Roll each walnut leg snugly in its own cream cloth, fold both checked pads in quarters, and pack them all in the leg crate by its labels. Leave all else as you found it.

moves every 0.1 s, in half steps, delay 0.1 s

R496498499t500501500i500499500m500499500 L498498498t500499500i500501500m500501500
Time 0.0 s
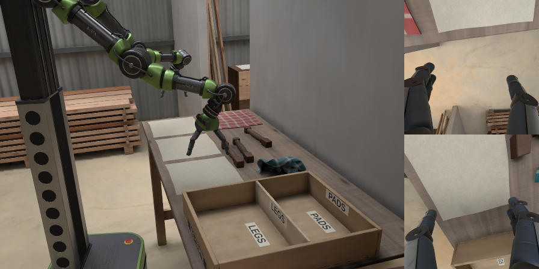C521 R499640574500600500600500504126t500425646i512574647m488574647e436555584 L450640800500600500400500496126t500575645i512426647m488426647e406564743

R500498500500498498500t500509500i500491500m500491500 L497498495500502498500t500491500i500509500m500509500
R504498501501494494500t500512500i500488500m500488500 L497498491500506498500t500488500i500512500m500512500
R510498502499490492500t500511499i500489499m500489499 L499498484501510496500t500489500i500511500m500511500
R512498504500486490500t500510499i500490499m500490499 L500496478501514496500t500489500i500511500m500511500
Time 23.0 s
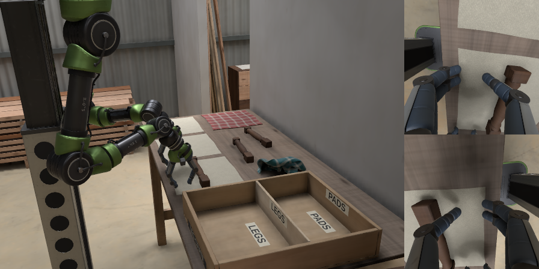C521 R474664557500600500403500474038t500472646i512527647m488527647e400611488 L461663606500600500597500526038t500528646i512473646m488473646e363612630

R497510501 L497514501
hold
hold
R500500500
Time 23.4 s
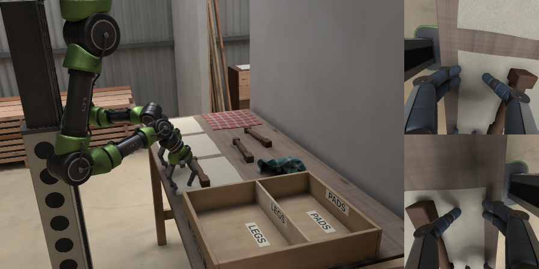C521 R473666557500600500403500474038t500472646i512527647m488527647e400611488 L461666606500600500597500526038t500528646i512473646m488473646e362611630

hold
R500500500
hold
hold
R499500502 L500500500
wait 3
R500504500 L500504500
R502506501 L502506501
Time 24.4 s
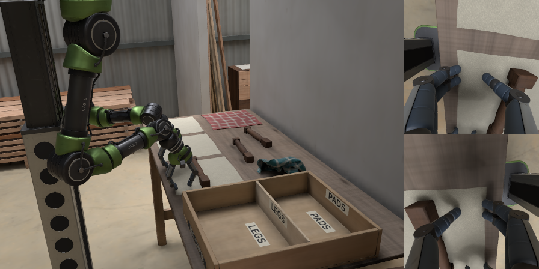C521 R474666558500600500403500474038t500472646i512527647m488527647e400611488 L461666606500600500597500526038t500528646i512473646m488473646e363611630

R504508502 L504508502
R504508502 L506508502
L504506502
hold
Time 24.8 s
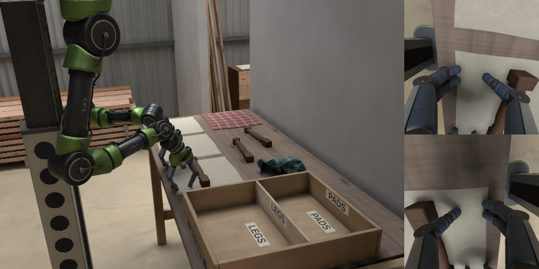C521 R474667558500600500403500474038t500472646i512527647m488527647e400611489 L462667606500600500597500526038t500528646i512473646m488473646e363612629

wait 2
R501502498
L498502499
R500504500 L498506499
hold
L500508500
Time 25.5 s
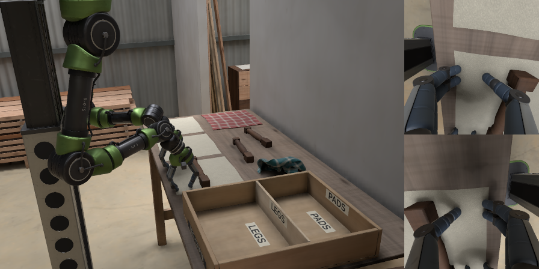C521 R474667558500600500403500474038t500472646i512527647m488527647e400611489 L462668606500600500597500526038t500528645i512473646m488473646e363612629

L500506500i500500501
Lm500500501
Ri500501500 Lm500500501
hold
Rm500501500 L500504500
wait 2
Rt500504500i500496500m500496500 Lt500496500i500504500m500504500
Rt500505500i500495500m500495500 Lt500495500i500505500m500505500
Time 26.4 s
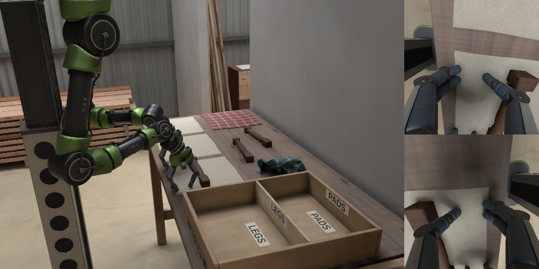C521 R474667558500600500403500474038t500472646i512527647m488527646e400611489 L462668606500600500597500526038t500528645i512473647m488473647e363612629

Rt500505500 Lt500495500i500505500m500505500
Rt500505500i500495500m500495500 Lt500495500i500505500m500505500
Rt500505500i500495500m500495500 L498504499t500495500i500505500m500505500
Rt500505500i500495500 Lt500495500i500505500m500505500
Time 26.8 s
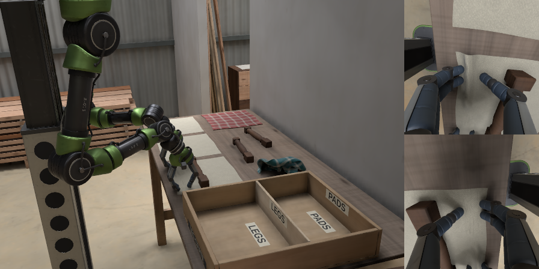C521 R474667558500600500403500474027t500478646i512522646m488522646e400611489 L462668606500600500597500526027t500523645i512479646m488479646e363612629

Rt500505500i500495500m500495500 Lt500495500i500504500m500505500
R499504497t500505500i500495500m500496500 Lt500495500i500504500m500505500
Rt500505500i500495500m500496500 Lt500495500i500504500m500504500
Rt500505500i500495500m500496500 Lt500495500i500504500m500504500
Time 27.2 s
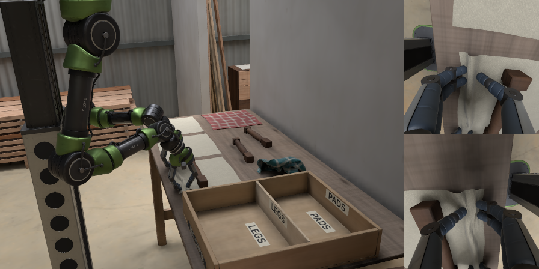C521 R475668558500600500403500474016t500483646i512516646m488516646e400611489 L462668606500600500597500526015t500517645i512484646m488485646e363612629

R498506499t500505500i500496500m500496500 L497506501t500495500i500504500m500504500
Rt500505500i500495500m500496500 Lt500496500i500504500m500504500
R498504499t500505500i500496500m500496500 Lt500496500i500504500m500504500
Rt500505500i500496500m500496500 L498504499t500496500i500504500m500504500
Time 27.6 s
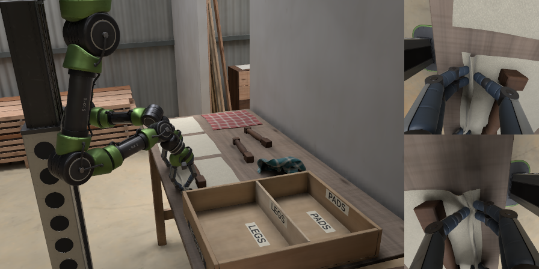C521 R475668558500600500403500474005t500489645i512510646m488512646e400611489 L462668606501600500597499526005t500512645i512489646m488490646e363612629

Rt500505500i500496500m500496500 Lt500496500i500504500m500504500
Rt500505500i500496500m500495500 Lt500496500i500504500m500504500
Rt500505500i500495500m500495500 Lt500496500i500504500m500504500
Rt500503500i500495500m500495500 L497506501t500496500i500504500m500504500
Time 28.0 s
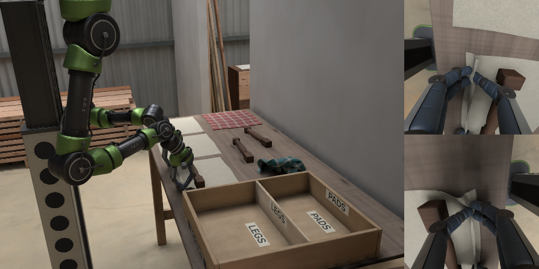C521 R475667558500600500404500474000t500493646i512507647m488508647e400611489 L462668606500600500597500526000t500508645i512493646m488493646e363612629

Rt500500499i500494500m500494500 Lt500501500i500505500m500505500
Rt500500499i500494499m500493499 L497506501t500501500i500505500m500506500
Rt500504499i500497499m500497499 Li500506500
R500504500t500508498i500496498m500496498 Lt500495498i500502498m500503498
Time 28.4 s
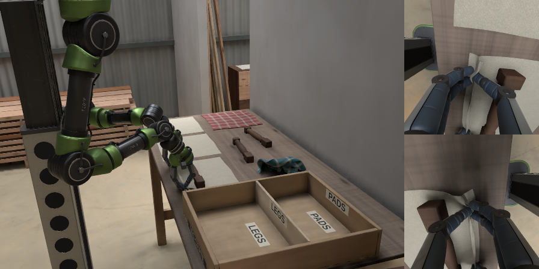C521 R474667558500600500403500474000t500491646i512504647m488505648e400611489 L462667606501600500597500526000t500509646i512496647m488496647e363612629

Rt500512496i500494497m500494497 L501504503t500490496i500504497m500505497
Rt500512495i500493496m500493496 Lt500488496i500505497m500506497
L499504502
hold
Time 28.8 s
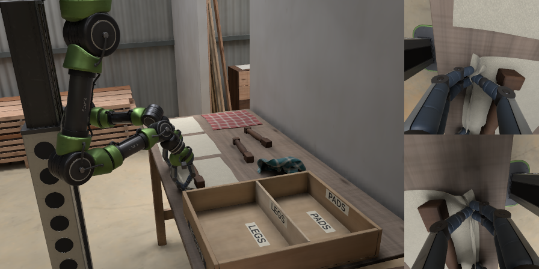C521 R475667558500600500403500474000t500493646i512505647m488506647e400611489 L462667606500600500597500526000t500507646i512495647m488496647e363612629

Rm500492497 L497506501t500491496m500507497
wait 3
L497504501
hold
R497506497 L497506501
hold
R497504497
hold
hold
L497504501
hold
hold
L497506501
hold
R499506497
hold
hold
R499500497499500502500t500512494i500491496m500491496 L499500502501500503500t500489495i500508496m500508496
R501492498498500506500t500517491i500487494m500487494 L499492502500500506500t500484492i500512494m500512494
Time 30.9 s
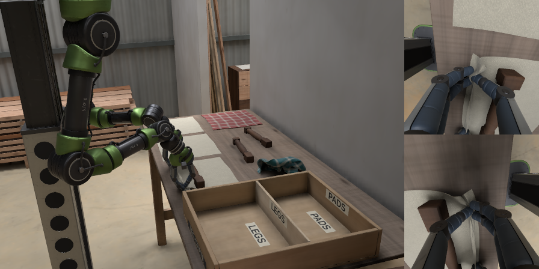C521 R475667558500600500404500474000t500493646i512505647m488506647e400611489 L462667606501600500597500526000t500507646i512495647m488496647e363612629

R503482499496500509500t500518490i500486493m500486493 L504482502499500508500t500483491i500513494m500513493
R506474500495500511500 L506474502497500512500
R510470502496500516500 L509470504496500516500
R514470503495500517500 L513470505494500519500
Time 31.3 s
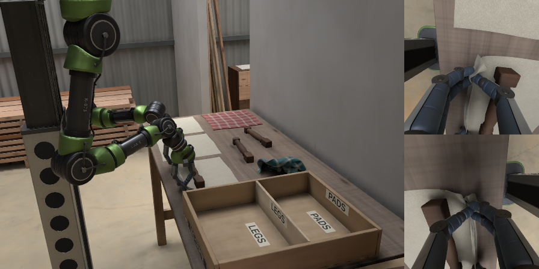C521 R475665558495600498404495474000t500495645i512504647m488505647e401612491 L463665606495600499596505526000t500507645i512496646m488496647e365613628

R517472505494500521500 L519472506494500521500
R519476506493500523500 L523476507495500524500
R522480505495500524500 L525482508495500524500
R524484505495500524500t500517491 L527484507495500524500
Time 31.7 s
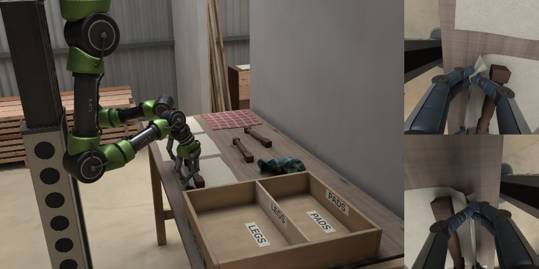C521 R478660559483598495405482474000t500495645i512504647m488505647e406614499 L466660607483598495595518526000t500507645i512496646m488496647e374615624

R527486507493500523500 L529486508495500524500
R529488508493500523500 L529486508495500524500
R531488508493500523500 L529488510494500521500
R531490508495500524500 L530490510494500521500
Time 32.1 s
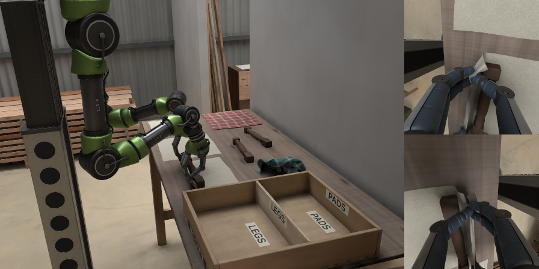C521 R482658560470595492408469475000t500495645i512504647m488505647e415616508 L470658608470595492592531525000t500506645i512496646m488496647e386617620

R531494508494500521500 L530496510494500521500
R529498508494500521500 L531498508495500524500
R530502506494500521500 L531502508495500524500
R532504507495500522500 L531502508495500522500
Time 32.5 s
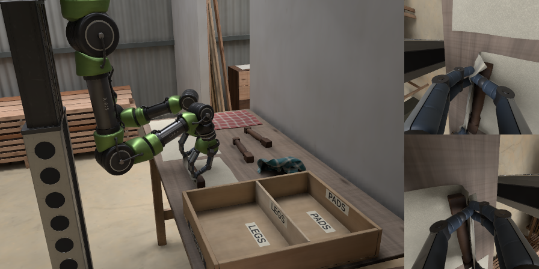C521 R487657562458590488413456477000t500495645i512504647m488505647e425617515 L476657610458590488587544523000t500506645i512496646m488496647e398617619

R530506506494500521500 L529504510494500519500
R526506506495500517500 L525506508495500517500
R519504506497500514500 L519506506497500514500
R514504503498500510500 L513504505498500510500
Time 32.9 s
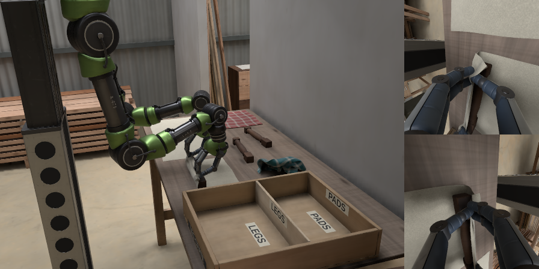C521 R492658563447584486419445478000t500495645i512501645m488506647e434616521 L480658611447584486581555522000t500506645i512496646m488496647e409615619

hold
hold
hold
hold
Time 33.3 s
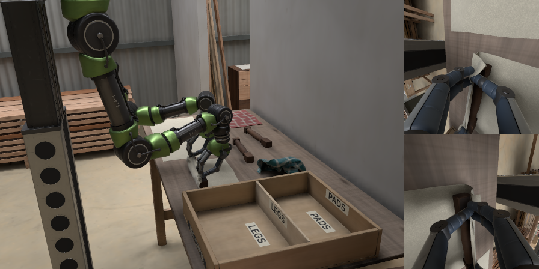C521 R493659563444582485421442478000t500495645i512501645m488506647e438615523 L482658612444582485579558521000t500506645i512496646m488496647e413614619

R500500500500500496500t500513493i500493496m500489495 L500500500502500496500t500487493i500509495m500510495
R503500499500500494500t500499497i500505499m500502498 L502502501502500494500t500500497i500497498m500498498
R506502500502500490500t500483500i500518501m500515500 L506502502502500490500t500515500i500483500m500484500
R508502501503500488500t500478501i500518501m500519500 L510504502503500488500t500521501i500481501m500479501
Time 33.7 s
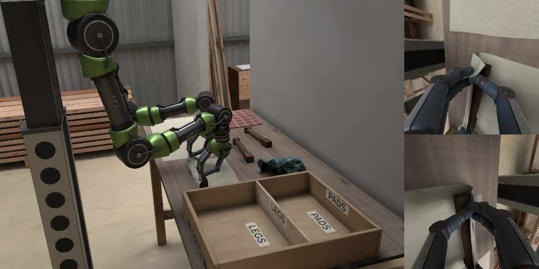C521 R494659563446583485420444478000t500494644i512504645m488507646e437615523 L482659612446583486580556522000t500507644i512495645m488494646e413614619

R509504504504500484500t500480502i500520502m500519501 L512504503503500486500t500519502i500481502m500481501
R509506504504500484500t500483502m500510501 L514506502504500484500t500517502m500490500
R514510503504500484500t500483502i500507500m500504500 L514510502504500484500t500518503i500495500
R516510504504500484500t500482503 L516510502504500484500t500519503
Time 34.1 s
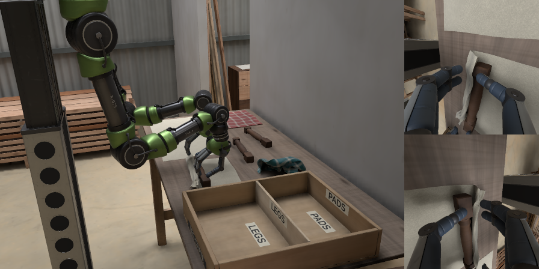C521 R496658564452587487416451477025t500483643i512524647m488526647e436615522 L484659612452587487584549523025t500517642i512475647m488475647e411615619

R516512504504500484500t500480504 L516512502504500484500t500520504
R514514503504500484500t500479504 L516514502504500484500t500522504
R512516503504500484500t500477504 L514516502504500484500t500523504
R513516505504500484500t500475505 L514518502503500486500t500525505
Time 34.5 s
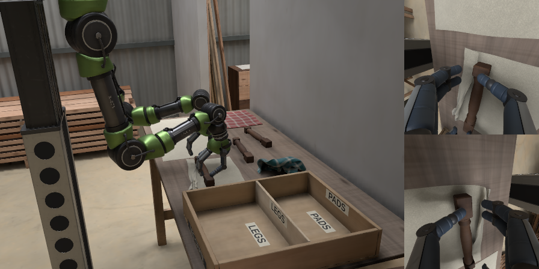C521 R498659564461591489412459476028t500481642i512526646m488526646e434615521 L487659613461591490588541524028t500519642i512474647m488474646e409615619

R511518505503500488500t500474505 L512518503503500488500t500526505
R504520502500500494500t500479504 L502524501t500522504
Rt500503500 Lt500497500
Rt500514499 L498496499500500496500t500486499
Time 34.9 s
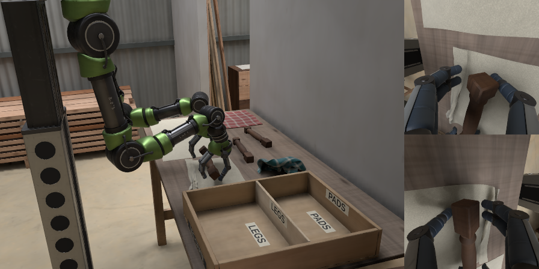C521 R501661565467594490409465476053t500456647i512526646m488526646e432616520 L490662613466594491590535524053t500544647i512474647m488474646e407616619

R494498500t500515498 Lt500484498
Rt500503499i500498500m500498500 Lt500498499i500503500m500502500
Rt500507498i500491499m500491499 Lt500494498i500510499m500510499
Rt500512496i500487497m500487497 Lt500488497i500514497m500514497
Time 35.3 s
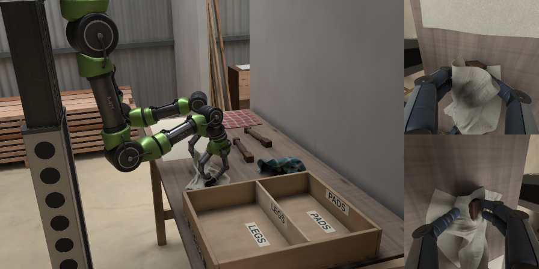C521 R500661565468594490409466476039t500469646i512525646m488525646e431616519 L489661613468594491591533524040t500532646i512475647m488475646e406616619

Rt500513496i500487497m500487497 Lt500485495i500514496m500514496
R498498499t500507498i500492498m500492498 Lt500491498i500509498m500509498
Rt500500501i500497500m500496500 Lt500499501i500503501m500502501
R498500499t500492503i500503502m500502502 Lt500507503i500497503m500496503
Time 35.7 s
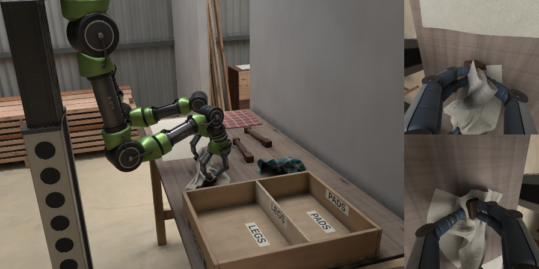C521 R501661565467594491409466476017t500480642i512515644m488515645e431616519 L490661613468594491591533524016t500520642i512488644m488488644e406616619

Rt500493503i500503502m500502502 Li500497502m500497502
Rt500496502i500502502 Lt500503501i500498501
Ri500509501m500509501
Rt500499500i500512500m500512500
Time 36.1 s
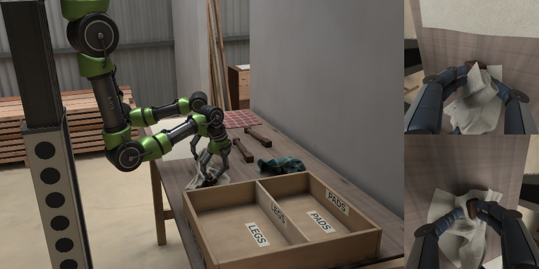C521 R501661565467594491409466476026t500474645i512517646m488517647e431616519 L490661613468594491591533524024t500526645i512485646m488485646e406616619

Ri500512500m500512500
Ri500505500m500506500
Ri500499500m500501500 L498500499
Rm500498500
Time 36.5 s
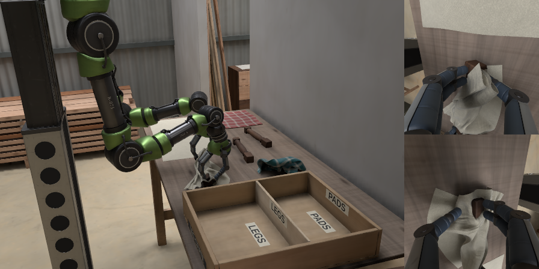C521 R501661565467594491409466476039t500473645i512528647m488529647e431616519 L490661613468594491591533524024t500526645i512485646m488485646e406616619

hold
Rm500498500
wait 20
R498498499501500498500t500495500i500505500m500505500 L498498499
R498496499t500491500i500510500m500509500 L498496499t500503501i500494501m500495501
R498492499502500496500i500509500 L497492501501500498500t500508501i500485501m500486501
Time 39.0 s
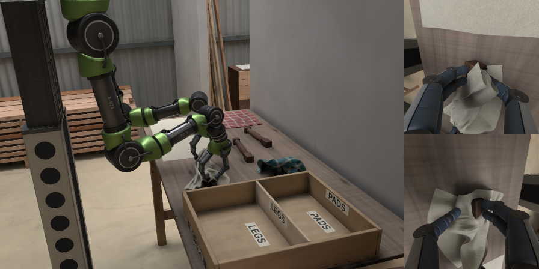C521 R501661565468594491409466476041t500470645i512528647m488529647e431616519 L490661613468594491591534524024t500526645i512485646m488485646e406616619

R498488499502500496500t500495500 L497488501502500496500t500510500i500481500m500481500
R496486498502500494500 L496486500502500494500
R496484498502500494500 L496484500503500493500i500491499
R496484498503500493500 L496484500503500493500m500496500
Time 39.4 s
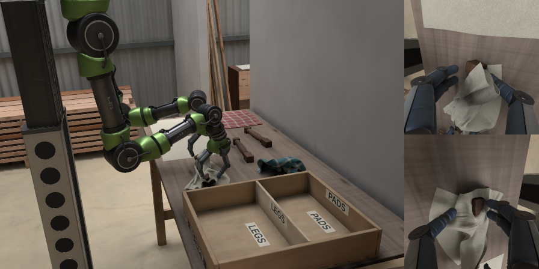C521 R501659565470595492408469475054t500464645i512535647m488535647e430616519 L490659614470595492592531525051t500536645i512467647m488467647e405616619

R498482499501500492500 L496482498501500492500
R496482498501500492500 L498482499501500492500
R496482498 L497482501501500492500
R496482498502500494500 L497482501503500493500
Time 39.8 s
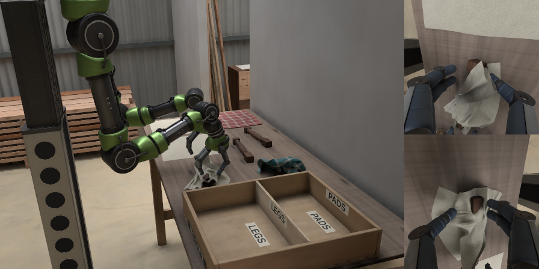C521 R500657565474596493407473475054t500464645i512535647m488535647e428616518 L489657614474596493593527525055t500536645i512464646m488465647e403616619

R498482499503500493500 L496484500502500494500
R498482499501500492500 L496484500502500494500
R496484498501500492500 L496484500503500493500
R496484498501500492500 L497482501501500492500
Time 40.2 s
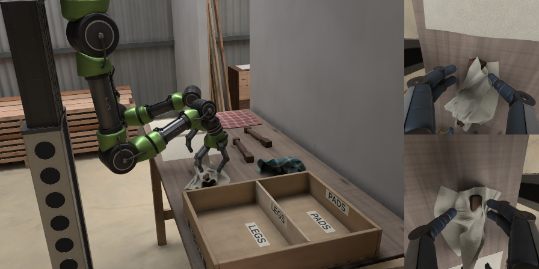C521 R500654565478597494406477475054t500464645i512535647m488535647e427617517 L489654614478597494594523525055t500536645i512464646m488465647e401616619

R496484498503500493500 L498482499501500492500
R498484499502500494500 L498484499500500494500
R498486499502500494500 L498486499502500494500
R498488499 L497490501
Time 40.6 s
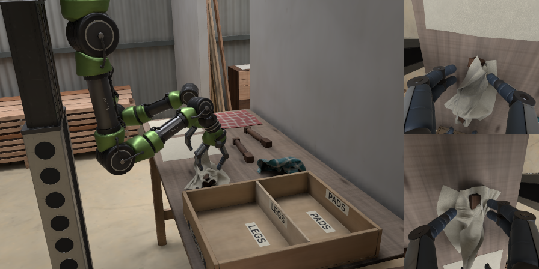C521 R500651565482598495405481475054t500464645i512535647m488535647e425617516 L489651614482598495595519526055t500536645i512464646m488465647e400616619

R498492499502500496500 L497492501502500496500
R498494499
hold
hold
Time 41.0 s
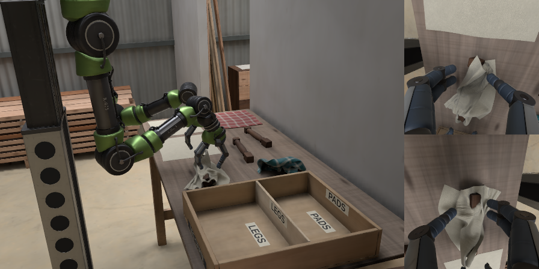C521 R500650565484599496405483475054t500464645i512535647m488535647e425617515 L489650614484599496595517526055t500536645i512464646m488465647e399617619

L498498499
hold
hold
R491500496499500497500t500505500i500495500m500495500
R479500494500500496500t500512500i500488500m500488500
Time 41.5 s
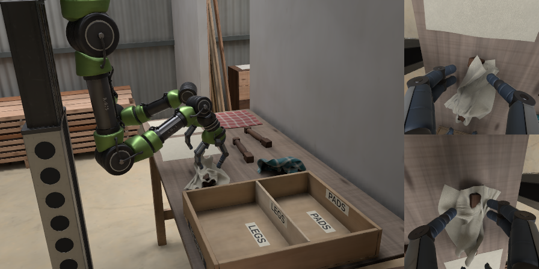C521 R500650565484599496405483475054t500464645i512535647m488535647e425617515 L489650614484599496595517526055t500536645i512464646m488465647e399617619

R463502489501500492500t500508500i500492500m500492500
R451502487504500491500t500505499i500496499m500496499
R446506484505500489500t500503500i500497500m500497500
R443510485503500486500t500504499i500497499m500497499
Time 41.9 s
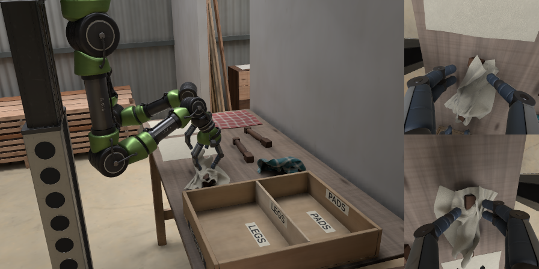C521 R496650563487599496404487475037t500473645i512527646m488526647e419617511 L489650614484599495595517526055t500536645i512464646m488465647e399617619

R443516485503500486500t500510497i500493498m500492498
R445524486503500486500t500501500i500499500m500499500
R449534488503500488500t500505499i500496500m500496500
R456540491505500489500t500496502i500501501m500502501
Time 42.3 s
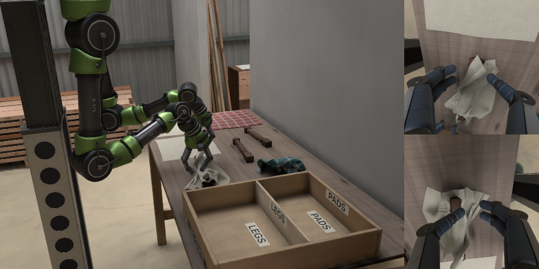C521 R487653561495600498403495474025t500480644i512522645m488521645e409615502 L489650614484599496595517526055t500536645i512464646m488465647e399617619

R466546493
R479548494502500494500
R488542497
R493534497
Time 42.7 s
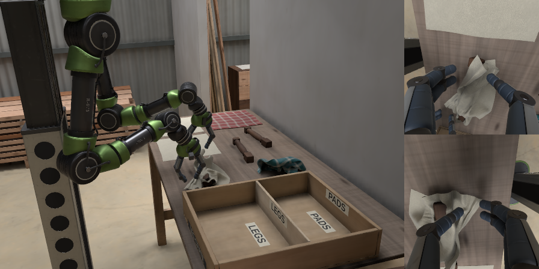C521 R481660559500600500403500474029t500476645i512523646m488523646e403613495 L489650614484599496595517526055t500536645i512464646m488465647e399617619

R496520498
hold
hold
hold
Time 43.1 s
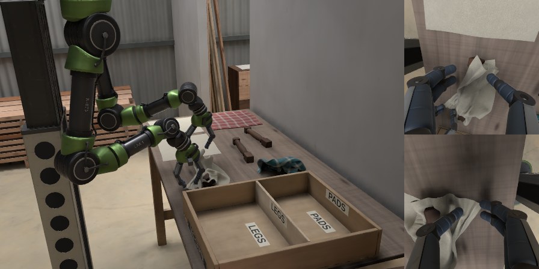C521 R481665559501600500403501474030t500476646i512523646m488523646e402613494 L489650614484599496595517526055t500536645i512464646m488465647e399617619

hold
R499500502500506500500t500502499m500499500
R499502502500512500500t500507498i500496499m500496499
R499504502500522500500t500502499i500499500m500499500
R501504503500530500500t500507498i500495499m500495499
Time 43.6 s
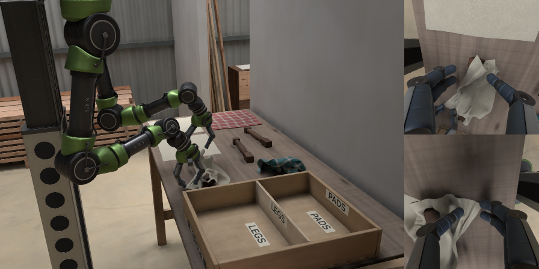C521 R481665559501600500403501477027t500478645i512522646m488522646e403613494 L489650614484599496595517526055t500536645i512464646m488465647e399617619

R501506503500534500500t500499501i500500501m500500501
R501506503500536500500t500505499i500496499m500495499
R501508503500538500500t500496502i500501501m500501501
R501506503500536500500
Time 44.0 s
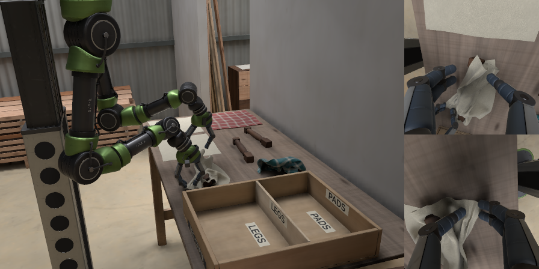C521 R481666560500600500400500495021t500482644i512520646m488519646e405614495 L489650614484599496595517526055t500536645i512464646m488465647e399617619

R500506500500532500500
R500504500498524499500
R500502500499516497500
hold
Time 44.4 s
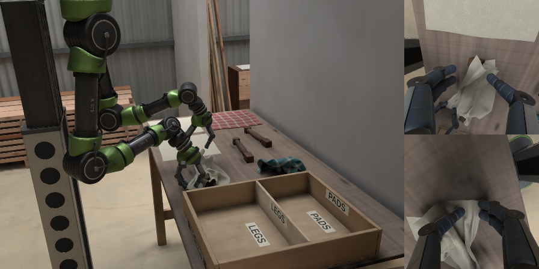C521 R481667560500600500401500514024t500479646i512520647m488520647e408614497 L489650614484599496595517526055t500536645i512464646m488465647e399617619

hold
R498500499500500500500m500501500
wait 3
R498502499
hold
hold
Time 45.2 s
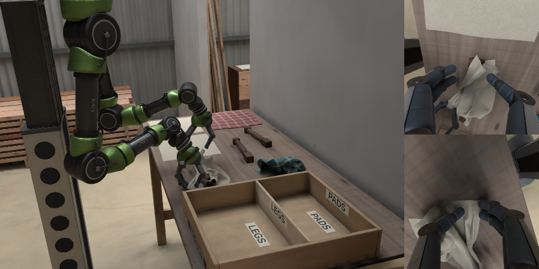C521 R482667560501600500401501517024t500479646i512520646m488520646e408614497 L489650614484599496595517526055t500536645i512464646m488465647e399617619

hold
hold
Ri500501500
Rm500502501
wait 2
Rt500505500i500496500m500496500
R498504499
Rt500505500i500496500m500495500
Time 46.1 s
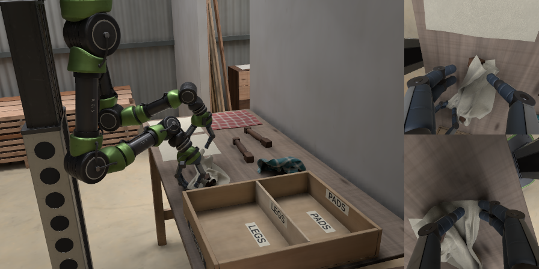C521 R482667560501600500401501517023t500479646i512520646m488520646e408615497 L489650614484599496595517526055t500536645i512464646m488465647e399617619

R498502499t500505500i500496500m500496500
Rt500505500i500496500m500496500
Rt500505500i500496500m500496500
Rt500505500i500496500m500496500
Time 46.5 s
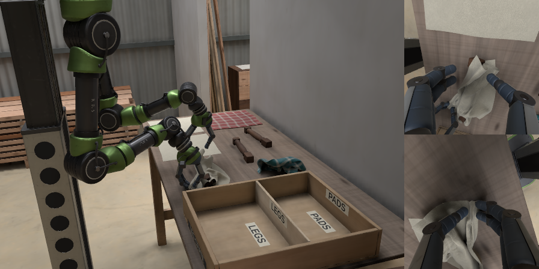C521 R482668560501600500402501517011t500486646i512515646m488514646e408615497 L489650614484599496595517526055t500536645i512464646m488465647e399617619

Rt500505500i500496500m500496500
R498504499t500505500i500496500m500496500
Rt500505500i500496500m500496500
R498502499t500505500i500496500m500496500
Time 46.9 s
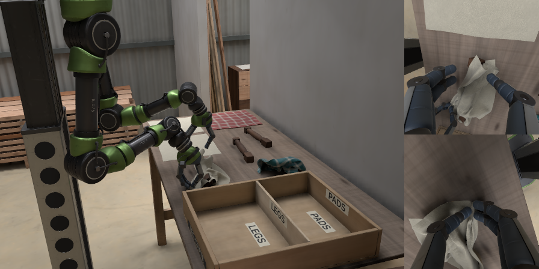C521 R482668560501600500402501517001t500492645i512510646m488510646e408615497 L489650614484599496595517526055t500536645i512464646m488465647e399617619

Rt500504500i500496500m500496500
Rt500502500i500495500m500495500
Rt500500499i500495500
Rt500500499i500494499m500494499
Ri500493499m500494499
Rt500505499i500497499m500497499
Rt500509497i500496498m500496498
